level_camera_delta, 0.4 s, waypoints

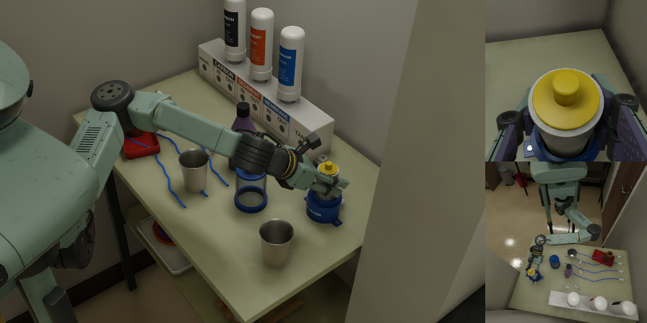R 201 863 898, 73 60 33, 42 -1 -91, 45. Base. Camera 963, 0 67 74, 100 0 0

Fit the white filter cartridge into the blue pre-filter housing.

R500521500501500501491 B500501500
